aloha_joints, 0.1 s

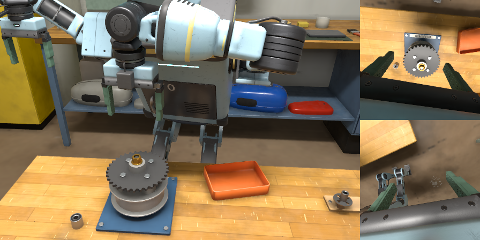R joints 59 117 6 129 130 -99 37, 294 -386 1059, 0 0 -100, 0 -100 0, 110. L joints 142 10 -84 95 -70 97 -92, 432 -23 1005, 0 0 -100, 0 100 0, 110. Torso joints 319. Base. Camera 1024 226 1344, -85 -20 -49, -23 97 0
[2.478, 0.171, -1.463, 1.663, -1.225, 1.698, -1.607, 1.00, 1.023, 2.036, 0.100, 2.245, 2.270, -1.720, 0.644, 1.00, 0.319, 0.000, 0.000, 0.000]

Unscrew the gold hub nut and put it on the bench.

[2.478, 0.170, -1.463, 1.663, -1.225, 1.698, -1.607, 1.00, 1.053, 2.015, 0.071, 2.241, 2.264, -1.724, 0.647, 1.00, 0.319, 0.000, 0.000, 0.000]
